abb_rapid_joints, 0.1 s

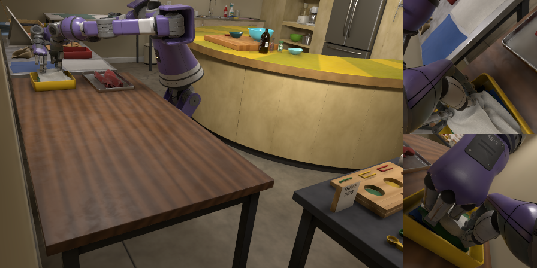R joints 83 32 -42 41 104 -86 -95, 599 -223 949, 12 26 -96, 0 97 26, 0, tips 15 37 125, 24 48 125, 6 49 125, -10 43 56. L joints 104 -22 -97 33 99 -61 -40, 520 -223 949, 13 26 -96, 0 97 26, 0, tips 14 -38 125, 24 -52 125, 7 -54 125, -10 -43 56. Torso joints 470. Base. Camera 786 1631 1409, -50 -76 -41, -85 52 8
T_ROB_R: MoveAbsJ [82.5,32.4,-42.4,41.0,103.8,-85.9,-94.8], vmax, fine, tool0;
T_ROB_R: g_MoveTo 0.0;
T_ROB_R: Set_thumb [15.3,36.7,125.2];
T_ROB_R: Set_index [24.4,47.8,124.9];
T_ROB_R: Set_middle [5.6,48.8,125.0];
T_ROB_R: Set_ring [-9.9,42.8,55.7];
T_ROB_L: MoveAbsJ [104.5,-22.4,-96.8,32.9,98.8,-61.1,-40.4], vmax, fine, tool0;
T_ROB_L: g_MoveTo 0.0;
T_ROB_L: Set_thumb [14.0,-38.5,124.5];
T_ROB_L: Set_index [24.0,-52.0,125.5];
T_ROB_L: Set_middle [6.9,-53.5,125.1];
T_ROB_L: Set_ring [-10.0,-42.9,55.5];
Set_torso [470.3];
Set_base [0.0,0.0,0.0];

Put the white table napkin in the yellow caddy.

T_ROB_R: MoveAbsJ [82.4,32.2,-42.4,41.7,103.6,-85.5,-94.3], vmax, fine, tool0;
T_ROB_R: g_MoveTo 10.0;
T_ROB_R: Set_thumb [15.3,30.7,123.7];
T_ROB_R: Set_index [24.3,60.5,126.0];
T_ROB_R: Set_middle [6.6,63.0,124.9];
T_ROB_R: Set_ring [-9.9,41.2,62.4];
T_ROB_L: MoveAbsJ [104.6,-21.3,-96.9,34.6,98.6,-60.9,-39.7], vmax, fine, tool0;
T_ROB_L: g_MoveTo 12.0;
T_ROB_L: Set_thumb [15.0,-31.0,124.0];
T_ROB_L: Set_index [24.0,-63.6,125.9];
T_ROB_L: Set_middle [6.4,-63.7,125.0];
T_ROB_L: Set_ring [-10.0,-42.3,61.7];
